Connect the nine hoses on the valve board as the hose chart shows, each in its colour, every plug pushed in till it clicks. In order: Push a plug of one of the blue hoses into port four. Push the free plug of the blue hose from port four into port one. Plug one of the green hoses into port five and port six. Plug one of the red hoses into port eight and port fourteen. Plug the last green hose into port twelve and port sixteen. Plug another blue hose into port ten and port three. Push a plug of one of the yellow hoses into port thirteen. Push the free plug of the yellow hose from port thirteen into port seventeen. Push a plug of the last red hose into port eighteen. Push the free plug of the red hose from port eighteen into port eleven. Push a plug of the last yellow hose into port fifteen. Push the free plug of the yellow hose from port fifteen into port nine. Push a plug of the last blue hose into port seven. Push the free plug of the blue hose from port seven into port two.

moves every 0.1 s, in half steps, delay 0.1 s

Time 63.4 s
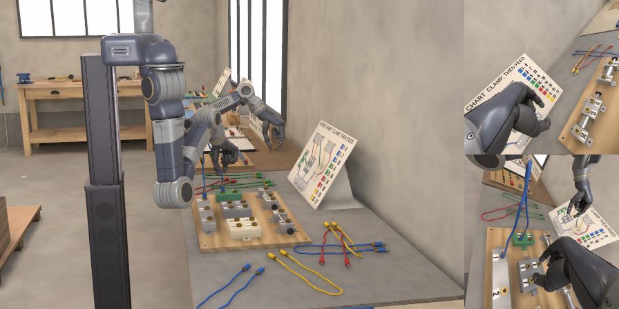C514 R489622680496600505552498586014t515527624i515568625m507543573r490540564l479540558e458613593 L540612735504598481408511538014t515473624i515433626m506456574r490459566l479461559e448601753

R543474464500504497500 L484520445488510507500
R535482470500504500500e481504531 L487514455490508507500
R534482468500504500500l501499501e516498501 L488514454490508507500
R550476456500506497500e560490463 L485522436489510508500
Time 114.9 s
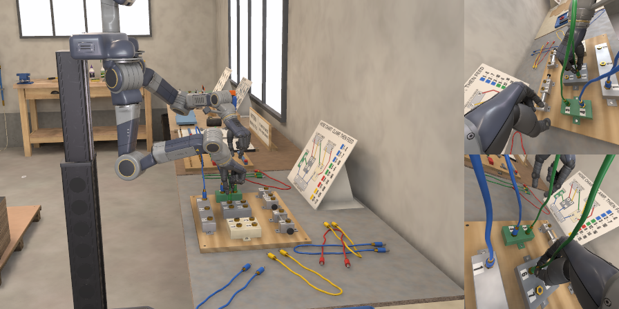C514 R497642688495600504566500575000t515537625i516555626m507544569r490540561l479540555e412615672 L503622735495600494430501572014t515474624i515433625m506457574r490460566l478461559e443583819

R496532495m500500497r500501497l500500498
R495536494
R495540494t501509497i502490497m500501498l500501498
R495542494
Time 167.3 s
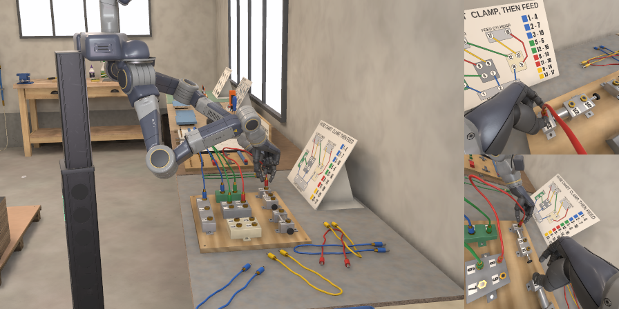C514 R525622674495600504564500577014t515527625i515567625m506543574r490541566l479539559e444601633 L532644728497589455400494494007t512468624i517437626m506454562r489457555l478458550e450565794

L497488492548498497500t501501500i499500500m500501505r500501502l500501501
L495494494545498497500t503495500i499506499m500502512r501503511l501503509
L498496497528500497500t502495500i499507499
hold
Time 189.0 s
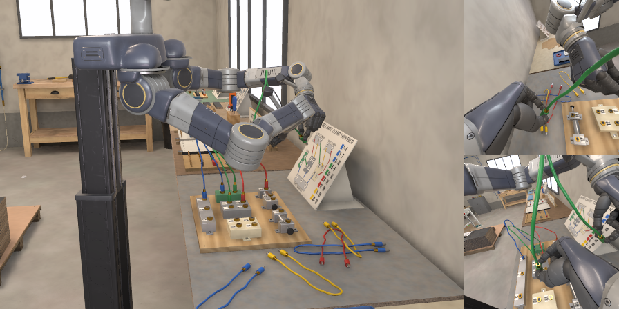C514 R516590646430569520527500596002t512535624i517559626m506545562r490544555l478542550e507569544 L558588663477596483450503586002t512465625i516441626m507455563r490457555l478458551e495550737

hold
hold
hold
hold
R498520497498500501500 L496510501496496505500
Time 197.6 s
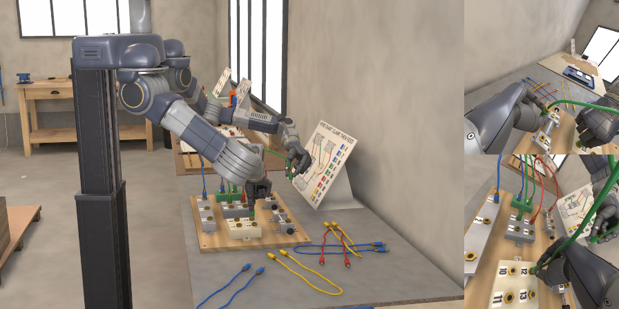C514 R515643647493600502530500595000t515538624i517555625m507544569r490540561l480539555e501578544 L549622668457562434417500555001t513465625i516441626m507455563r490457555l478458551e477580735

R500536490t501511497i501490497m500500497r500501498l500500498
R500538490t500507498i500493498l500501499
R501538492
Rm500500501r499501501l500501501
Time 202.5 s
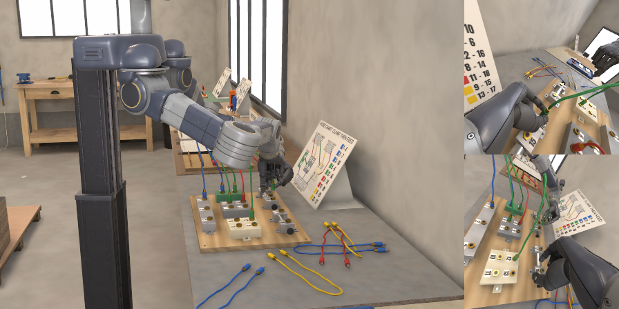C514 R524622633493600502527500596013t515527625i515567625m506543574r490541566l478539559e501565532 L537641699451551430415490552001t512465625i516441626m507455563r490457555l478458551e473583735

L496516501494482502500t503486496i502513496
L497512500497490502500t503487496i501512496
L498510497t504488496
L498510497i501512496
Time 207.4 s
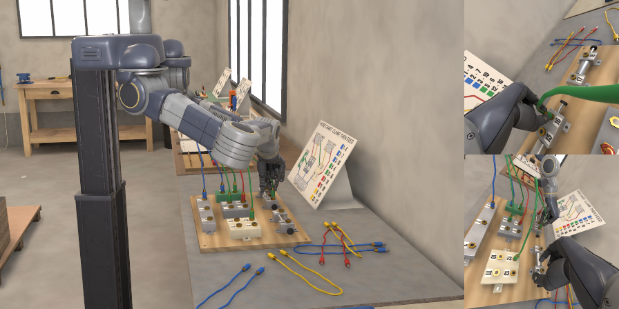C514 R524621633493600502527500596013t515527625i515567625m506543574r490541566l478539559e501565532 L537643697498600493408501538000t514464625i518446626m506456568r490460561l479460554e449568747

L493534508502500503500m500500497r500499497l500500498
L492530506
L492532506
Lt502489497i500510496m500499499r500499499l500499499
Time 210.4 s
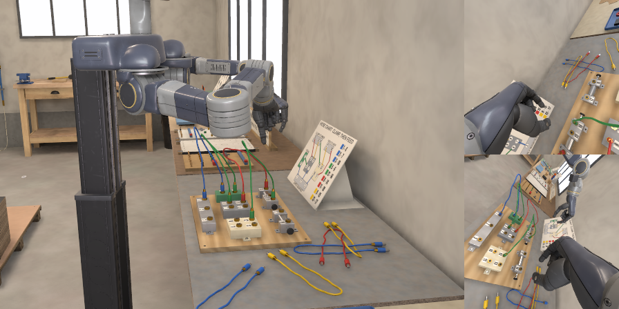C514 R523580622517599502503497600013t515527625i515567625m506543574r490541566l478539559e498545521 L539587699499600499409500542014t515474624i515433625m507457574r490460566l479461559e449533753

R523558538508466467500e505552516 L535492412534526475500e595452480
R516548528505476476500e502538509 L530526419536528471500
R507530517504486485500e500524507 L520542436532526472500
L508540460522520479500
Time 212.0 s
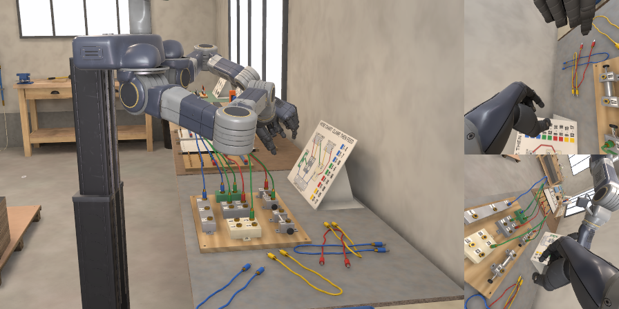C514 R528591630540590515472496596013t515527625i515567625m506543574r490541566l478539559e499555521 L546590676530591529424504565014t515474624i515433625m507457574r490460566l479461559e471528743

B486452530
B484446534
B483441537
B482439539
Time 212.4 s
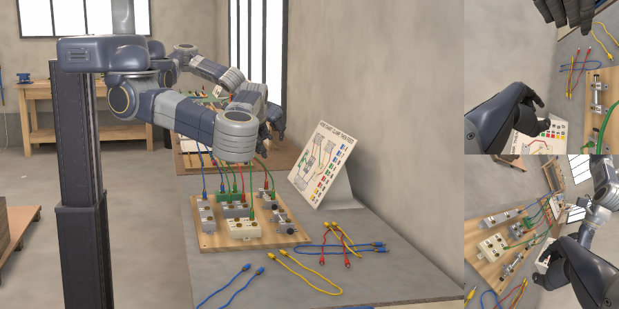C514 R519591617539590519464496593013t515527625i515567625m506543574r490541566l478539559e501555508 L533590665528590532419504558014t515474624i515433625m507457574r490460566l479461559e454528727

B481437540
B481437540
B482438540
B482441538
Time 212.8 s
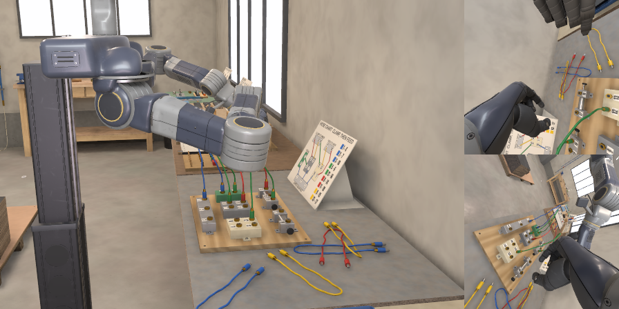C514 R510591601536590524452496588013t515527625i515567625m506543574r490541566l478539559e506555491 L519590651524590536412504548014t515474624i515433625m507457574r490460566l479461559e431528702

B483445535
B485451531
B488458526
B490467521
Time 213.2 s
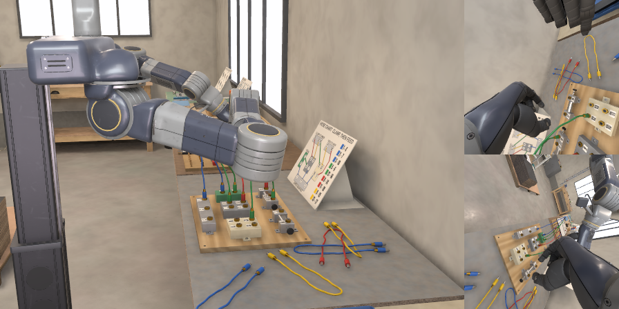C514 R504591585533590528443495582013t515527625i515567625m506543574r490541566l478539559e512555476 L507590636520590538408504538014t515474624i515433625m507457574r490460566l479461559e415528677

B492476516
B495485510
B498494504
hold
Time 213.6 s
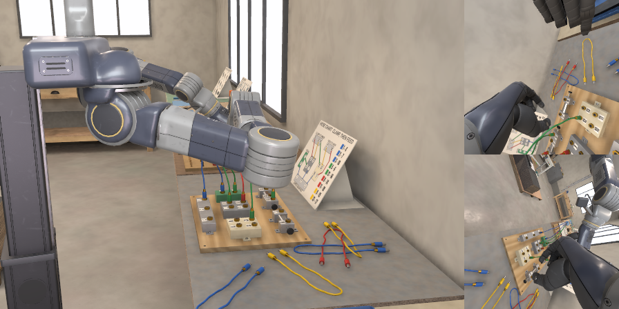C514 R503591578531590530439495579013t515527625i515567625m506543574r490541566l478539559e516555469 L503590628518590539406504533014t515474624i515433625m507457574r490460566l479461559e408528665

hold
hold
hold
L498496494502500499500
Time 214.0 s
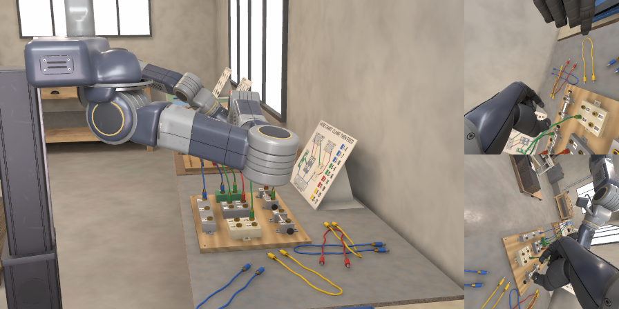C514 R502591579531590529439496579013t515527625i515567625m506543574r490541566l478539559e516555469 L502590630518590539406504533014t515474624i515433625m507457574r490460566l479461559e408528665

hold
hold
hold
hold
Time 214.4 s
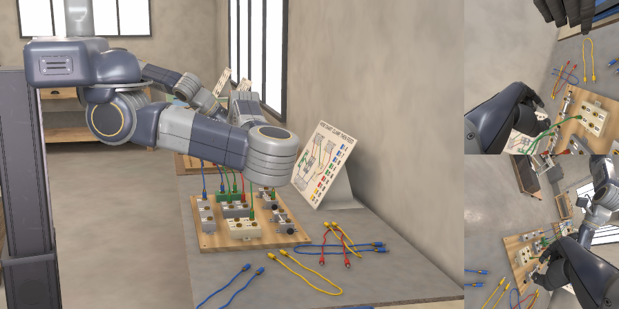C514 R502591579532590529439496579013t515527625i515567625m506543574r490541566l478539559e516555469 L502590629518590539406504533014t515474624i515433625m507457574r490460566l479461559e408528665

R499516498502498499500 L502516493503502498500
R500534497504494495500 L506536488508504497500
R505560496508488491500 L514564482511508495500
R505584496512484489500e473560477 L521588477516510491500
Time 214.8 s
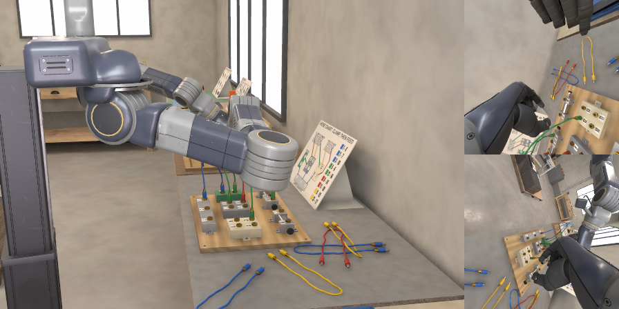C514 R502594579532589531437496578013t515527625i515567625m506543574r490541566l478539559e515558468 L503594628520589541406505535014t515474624i515433625m507457574r490460566l479461559e410532666

R505596496513484491500e467562479 L523604473517510490500
R508600497513484491500e463564483 L524608472517510490500
R508602497513484491500e461566487 L524610472517512490500
R505604496513484491500e457566492 L523608473517512490500
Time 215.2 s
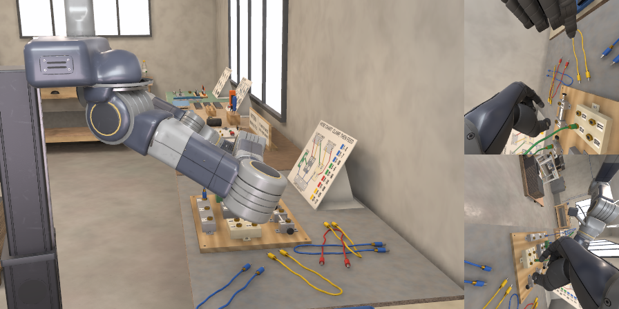C514 R504615579534584543428494569013t515527625i515567625m506543574r490541566l478539559e508572464 L509616624529582550409506542014t515474624i515433625m507457574r490460566l479461559e417555664

R505602496513484491500 L523604473516510488500
R508602497513484491500 L521596475515510489500e509582458
R508598497513484491500 L516572481510508493500e509556468
R506590498513484491500 L510544490506504495500e505534479
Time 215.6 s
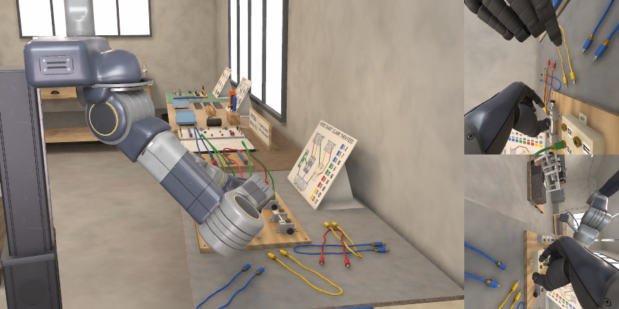C514 R506638579533577555420492559013t515527625i515567625m506543574r490541566l478539559e497587463 L515639618539573556414507550014t515474624i515433625m507457574r490460566l479461559e420577656

R503568498510488493500 L504520495
R499544498505494496500
R499520498
R499504498500498497500
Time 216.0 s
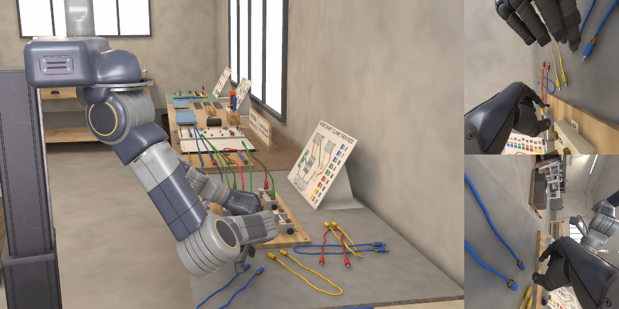C514 R507653580531571563415491552013t515527625i515567625m506543574r490541566l478539559e487597467 L516645617541571558415507552014t515474624i515433625m507457574r490460566l479461559e421582653

hold
hold
L499500498
hold
R500510500
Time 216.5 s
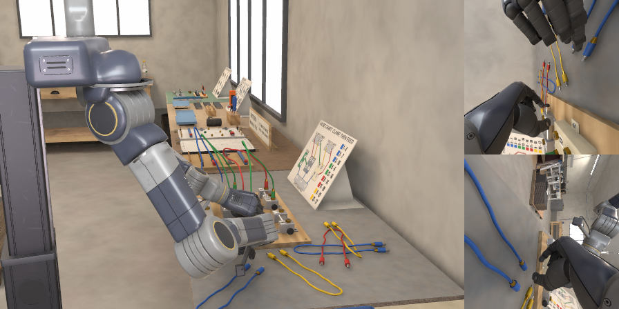C514 R507654579531570564414492551013t515527625i515567625m506543574r490541566l478539559e487598467 L516645617541571557415508552014t515474624i515433625m507457574r490460566l479461559e421582653

R500528503
R497540502
R496542501e494512519
R500538500t500506500i500495500
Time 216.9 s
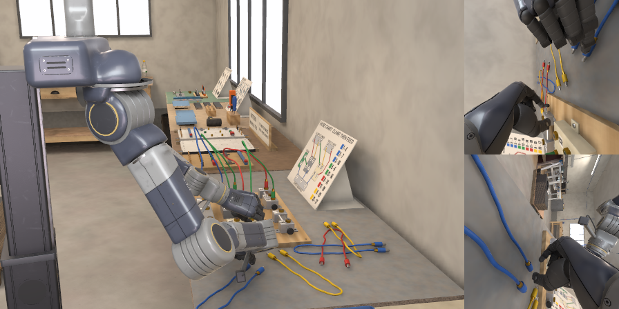C514 R507659580531570564414492551013t515527625i515567625m506543574r490541566l478539559e485600470 L516645617541571557415508552014t515474624i515433625m507457574r490460566l479461559e421582653

R499530498
R499520498t500506500
R497514500t503506500i500495500
Rt505506500
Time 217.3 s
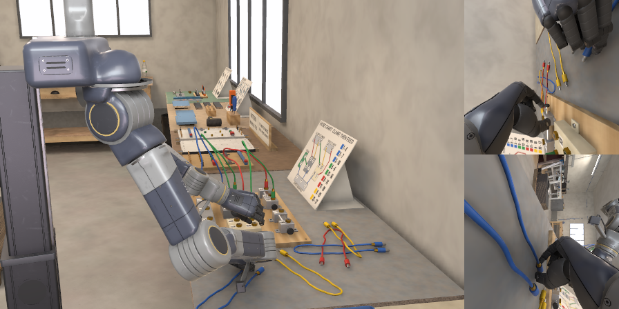C514 R508665580532570564414492551008t511531625i515564626m506543574r490541566l478539559e483602472 L516645616541571558415508552014t515474624i515433625m507457574r490460566l479461559e421582653

Rt505507500i501494500
Rt504507500i501493500
Rt504508498i501492498
R500506500t506520492i504480492m500500498r500500498l501501498
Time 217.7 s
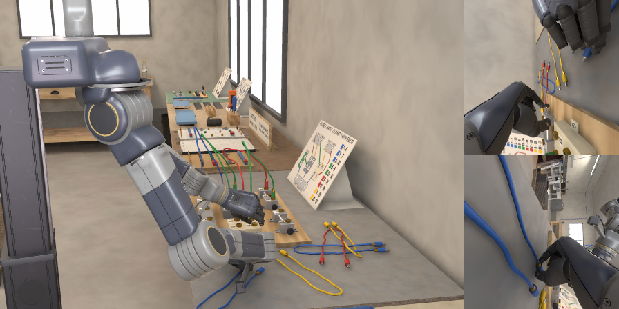C514 R507665580531569565414491551003t511535625i515562627m506543574r490541566l478539559e483602473 L516645616541571557415508552014t515474624i515433625m507457574r490460566l479461559e421582653

R500494500t507531485i506468484m500500497r500500497
R502484493t507533483i507464481l501501497
R509476481t506533483m500500497r500500497
R517468463t506526489i504471487m500500497r500500497l500500498 L497498490
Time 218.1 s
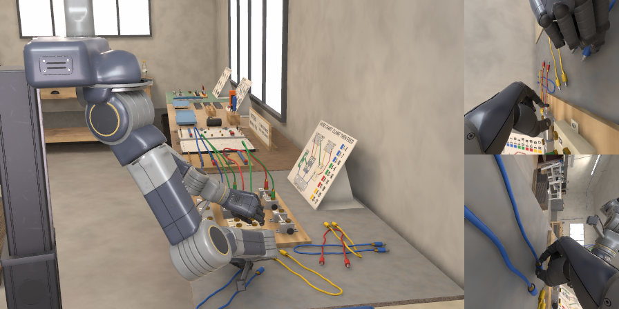C514 R508663580531570564414492551000t511538624i517561626m506543572r490541564l479540557e484601472 L516645617541571557415508552014t515474624i515433625m507457574r490460566l479461559e421582653

R529460442t507517494i502479491m500500497l500500498e506478458 L497500472
R540456426t509514496i502482493m500500497r500500497l500500498e506472451 L498504447
R550458419t510517494i503481492m500500497l500501498e502472452 L501508420
R556464417t508522491i504478491m500500497r500501497l500501498e503476460 L502514402
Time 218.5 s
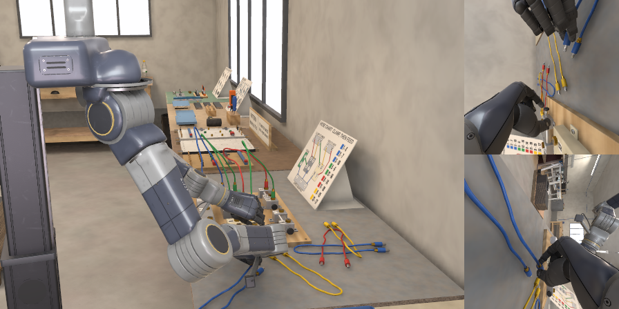C514 R514655568532570564414492551000t510537624i515560626m506544568r490541561l479540555e484597462 L516646611541571557415508552014t515474624i515433625m507457574r490460566l479461559e423584650

R561472421t506527489i504476490m500500497l500501498e508476470 L501516393
R564486438t505530487i505473488m500500497r500501498l500501498 L499518394
R567502463t504528488i504474489r500501498l500501498 L499522401
R557512486t504524490i502476490m500501498 L499524421500498500500
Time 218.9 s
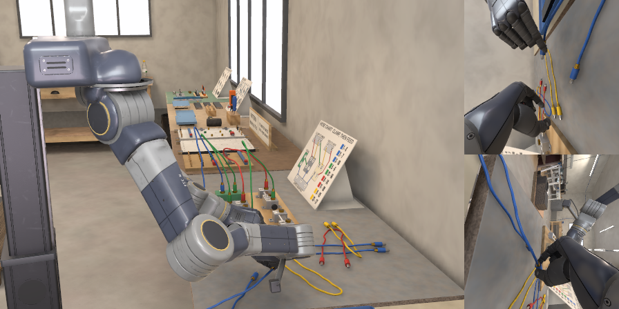C514 R528649552532570564414492551000t513537624i518560626m506544565r490541558l478541552e485592455 L517649588541571558415507552014t515474624i515433625m507457574r490460566l479461559e431596637

R540514500t505516494i501483493r499501498 L498520447
R522512506r499501499 L497512472
R506504505t506517494i503483494 L496504491
L496500498
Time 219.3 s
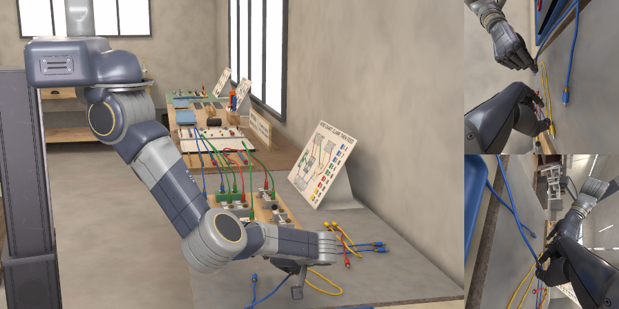C514 R538652550531570564414492551001t512536624i516560626m506545563r490542556l478542551e491591461 L517654575540571558414507551014t515474624i515433625m507457574r490460566l479461559e435602626

R497498500
hold
hold
hold
R497500502 L501500504
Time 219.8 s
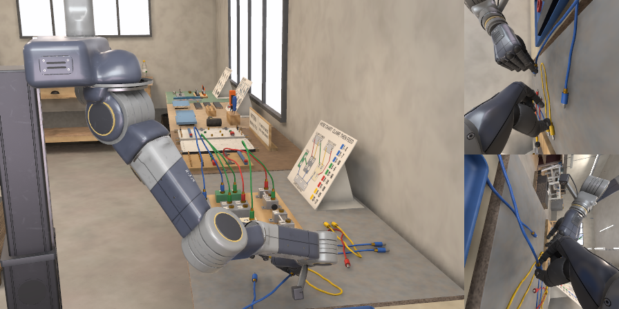C514 R538652550531570564414492551002t514536624i516560626m506545563r490543556l478542551e491591461 L517654575540571558414507551014t515474624i515433625m507457574r490460566l479461559e434602625

hold
Rt502518494
hold
hold
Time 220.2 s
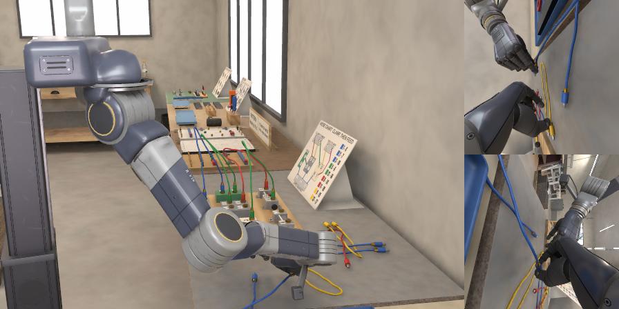C514 R538653551531570564414492551002t513536624i516560626m506545563r490543556l478542551e491591461 L517654575540571558414507551014t515474624i515433625m507457574r490460566l479461559e435602626

L498498494499492498500
L496498488499484498500
L494498475502472499500e516522441
L492500466502460499500e532520419
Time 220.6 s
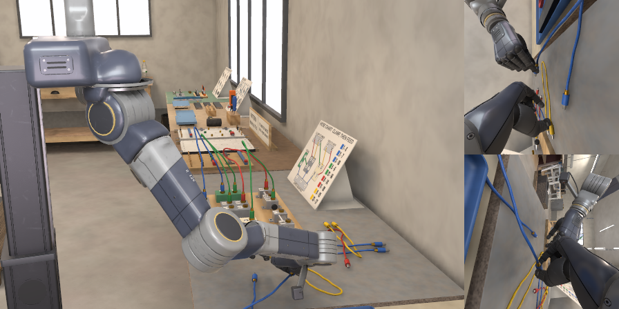C514 R538653551531570564414492551001t513536624i516560626m506545563r490543556l478542551e491591461 L517654574537571560411508546014t515474624i515433625m507457574r490460566l479461559e435604622

L490502463500456500500e545510415
L490500463500458500500
L490498470500468500500
L493496480500480500500
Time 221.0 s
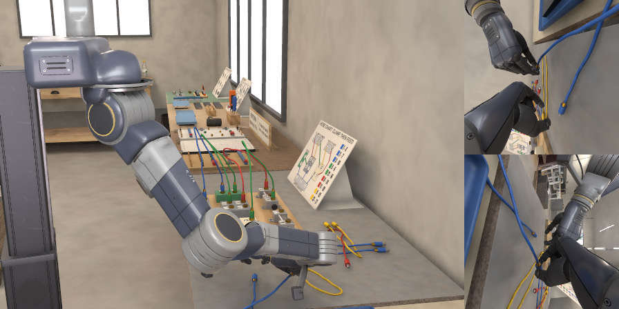C514 R538653550531570564414492551001t513536624i516560626m506545563r490543556l478542551e491591461 L515654568519571568402508519014t515474624i515433625m507457574r490460566l479461559e443606605

L496498491500490500500
hold
hold
hold
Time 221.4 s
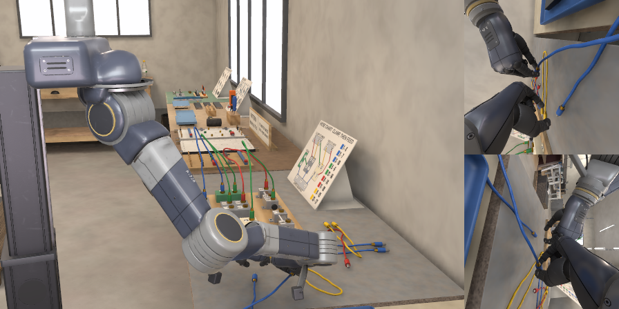C514 R538653550531570564414492551001t513536624i516560626m506545563r490543556l478542551e491591461 L514654564509570570400507506014t515474624i515433625m507457574r490460566l479461559e447605599

L497518500
L498538497
L498544497
L497540500t500495500i500503500
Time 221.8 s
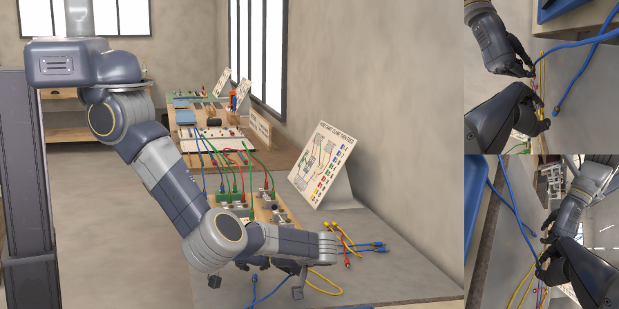C514 R538653550531570564414492551001t513536624i516560626m506545563r490543556l478542551e491591461 L514658564509570571400507506014t515474624i515433625m507457574r490460566l479461559e447605598

L497532502i500504500
L498526501t500495500i500504500
Lt502495500i500504500
L497512502t504495500i500504500
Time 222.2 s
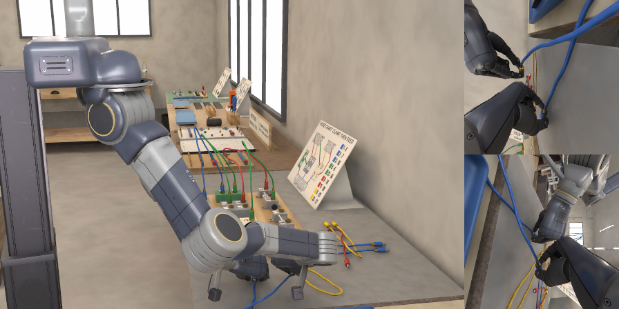C514 R538652550531570564414492551001t513536624i516560626m506545563r490543556l478542551e491591461 L514665564510570571400508506009t511470624i515436625m507456574r490460566l479461559e447605595

Lt505494500i501505500
Lt505494500i501506500
L495512504t504494500i501506500
L494510505t504496500i501507500
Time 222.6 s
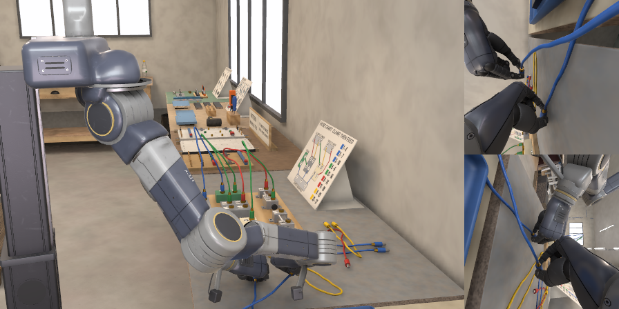C514 R538653550531570564414492551001t513536624i516560626m506545563r490543556l478542551e491591461 L514665564510570571401509506004t511466625i515438626m507456574r490460566l479461559e448605595

L494500505t505487496i503514495m500500499r500500499l500500499
R498496501 L494488505t506475490i505526488m500500497r500500497l501500498
R497482500497506502500e502488486 L496472505496496501500t506466483i507535480l501500497
R498464494492514506500 L500454507490494500500t505468485i505530484m500500497r500500497
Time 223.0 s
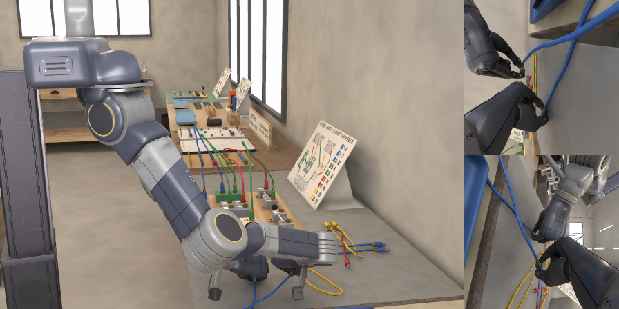C514 R538653550531570564414492551001t513536624i516560626m506545563r490543556l478542551e491592461 L514664564510570570400508506001t513465625i516441626m507456573r490460565l479461558e447606596

R499440486485528511500 L501430514480488500500t504476490i503522490m500500497r500500497l501500497
R502422479481542514500t502517494e499454441 L502408523470482500500t506484494i502514494m500500497r500500497e494498536
R503416473477550519500e507436438 L505394531463476500500t508483494i499516493m500500497r500500497l500500498
R502420469479556525500e515424447 L508390538462474498500t510482493i495519491m500500497r500500497l500500498
